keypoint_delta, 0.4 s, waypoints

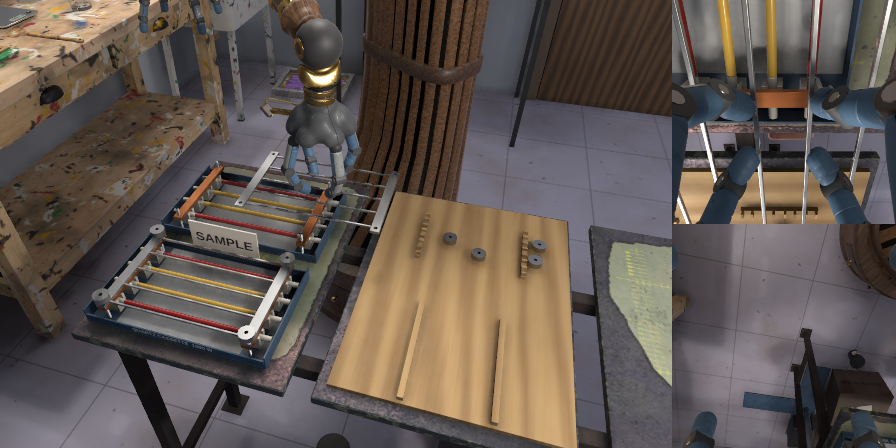R -420 494 1440, 0 100 0, 63 0 -77, 195, tips 0 -110 179, 109 0 179, 0 109 179, -109 0 179. L -30 626 867, 0 100 0, -47 0 88, 59, tips 0 40 178, 39 -4 177, 4 -39 177, -38 3 177. Camera 730, 0 65 76, 100 1 0

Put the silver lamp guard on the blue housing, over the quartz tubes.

R500500500500500500500499500 L395505525506499487491499515t501484493i480518491m483519491r519484491
